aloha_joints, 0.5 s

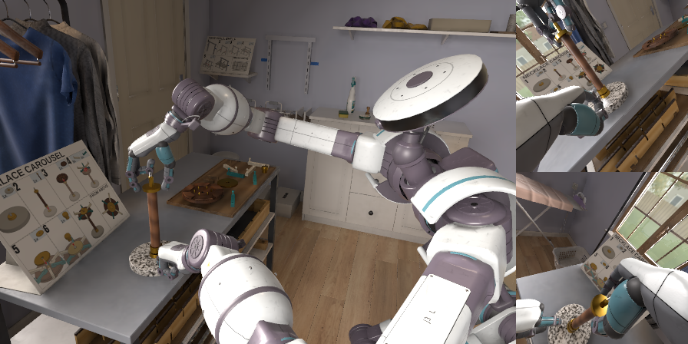R joints 128 34 -71 100 66 -87 50, 815 -39 1058, 1 0 -100, 98 21 1, 32, tips 21 22 153, 22 92 155, 9 55 87. L joints 108 53 -80 118 50 -47 38, 742 69 830, 20 -16 -97, -77 59 -26, 0, tips 45 -96 117, 40 -136 149, 7 -49 81. Torso joints 289. Base. Camera 539 864 1469, 0 -93 -37, -100 -1 4
[1.890, 0.926, -1.390, 2.067, 0.881, -0.814, 0.664, 0.00, 0.045, -0.096, 0.117, 0.040, -0.136, 0.149, 0.007, -0.049, 0.081, 2.231, 0.592, -1.231, 1.740, 1.144, -1.518, 0.880, 0.27, 0.021, 0.022, 0.153, 0.022, 0.092, 0.155, 0.009, 0.055, 0.087, 0.289, 0.000, 0.000, 0.000]

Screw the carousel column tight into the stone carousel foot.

[1.901, 0.910, -1.407, 2.050, 0.909, -0.847, 0.643, 0.00, 0.045, -0.096, 0.117, 0.040, -0.126, 0.153, 0.007, -0.050, 0.081, 2.231, 0.590, -1.232, 1.735, 1.145, -1.518, 0.878, 0.09, 0.000, 0.038, 0.153, 0.044, 0.077, 0.154, 0.009, 0.055, 0.086, 0.289, 0.000, 0.000, 0.000]
